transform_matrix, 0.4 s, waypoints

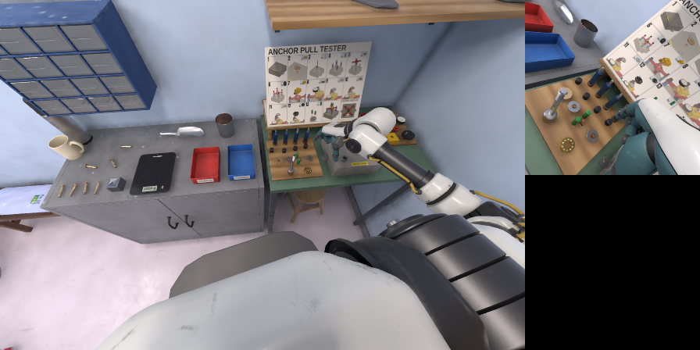R 417 -390 981, 0 0 -100, 97 23 0, 72, tips 15 -12 123, 15 105 124, 6 44 75, -10 40 67, -21 38 62. Base. Camera 56 -26 1530, 50 -15 -85, -30 -95 0
matrix: -0.229 0.973 -0.002 0.417 0.973 0.229 -0.002 -0.390 -0.002 -0.002 -1.000 0.981; gripper: 0.072; thumb: 0.015 -0.012 0.123; index: 0.015 0.105 0.124; middle: 0.006 0.044 0.075; ring: -0.010 0.040 0.067; little: -0.021 0.038 0.062
base: 0.000 0.000 0.000

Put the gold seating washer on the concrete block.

matrix: -0.229 0.973 -0.002 0.435 0.973 0.229 -0.002 -0.372 -0.002 -0.002 -1.000 0.967; gripper: 0.051; thumb: 0.015 0.001 0.125; index: 0.015 0.087 0.126; ring: -0.010 0.040 0.066; little: -0.021 0.039 0.059
